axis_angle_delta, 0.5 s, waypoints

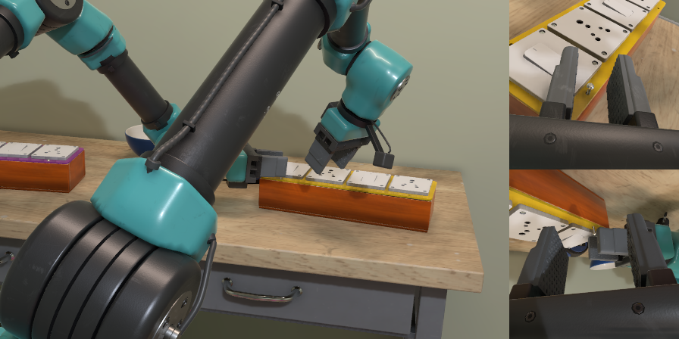R 723 -93 135, 10 48 -87, -96 27 4, 52. L 763 26 94, 67 -73 -8, -73 -68 2, 28. Camera -400 -595 506, 82 48 -31, 51 -86 3

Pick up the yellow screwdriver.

right position: 0.0 0.0 0.0
left position: -0.3 0.3 0.3; rotation: -0.38 -0.92 0.10 0.1
